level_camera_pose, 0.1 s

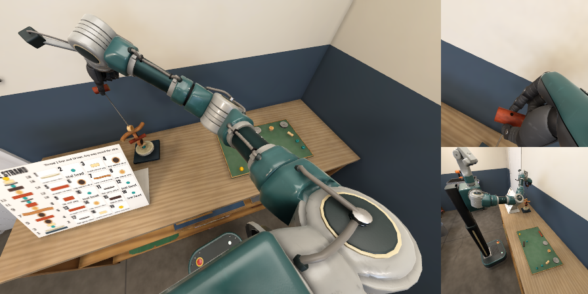R -399 291 447, -39 92 -6, -40 -12 91, 8, tips 15 31 125, 15 63 126, 7 44 65, -10 41 59, -21 40 53. Base. Head -28 55. Camera 687, 0 82 57, 100 0 0
R400573362461592494460488591008t500500500i500500500m500500500r500500500l500500500 B500500500 E500500

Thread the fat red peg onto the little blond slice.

R400574362461592494460488591000t500505499i501494498m500500502r500500501l500500501
